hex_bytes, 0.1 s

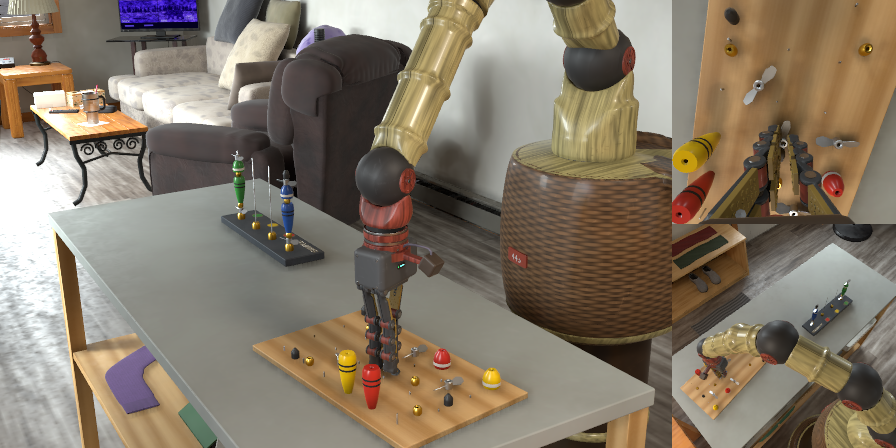R 60 592 1165, 0 100 1, 62 -1 78, 9. Base. Camera 628, -1 31 95, 100 3 0

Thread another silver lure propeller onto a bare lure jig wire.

82581D72F800800800FFF800800800
